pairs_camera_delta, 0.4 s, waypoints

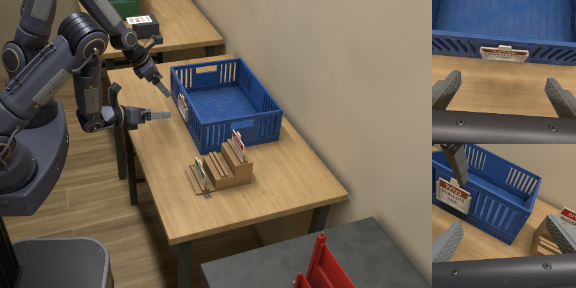R -189 -99 1475, 79 -10 61, 62 12 -78, 109. L -185 -208 1610, 48 56 68, 33 60 -73, 110. Base. Camera 1024, 5 -78 -62

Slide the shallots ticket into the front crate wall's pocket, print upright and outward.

R: position x=+0 y=+0 z=+0 | L: position x=-2 y=+0 z=-1 rotation rx=+0.1 ry=-0.3 rz=+0.1 | base forward=+0 left=+0 turn_left=+0.0
